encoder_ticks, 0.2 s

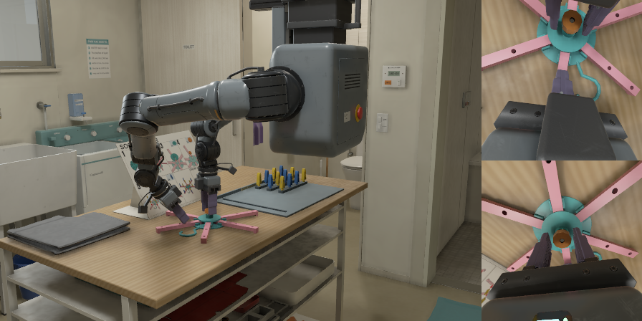R joints 86 26 -110 102 -69 -7 106, 434 -117 53, 0 0 -100, -85 53 0, 41. L joints 84 10 -120 68 -38 35 36, 485 -38 36, -31 -49 -81, -84 54 -1, 0. Torso joints 689. Base. Camera -445 1213 542, 48 -85 -20, -87 -49 -1
3030,2349,797,3203,1258,1965,3256,41,3003,2159,683,2825,1612,2451,2462,0,689,0,0,2048

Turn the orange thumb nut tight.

3058,2340,763,3211,1282,1982,2959,41,3002,2159,681,2826,1611,2447,2462,0,688,0,0,2048
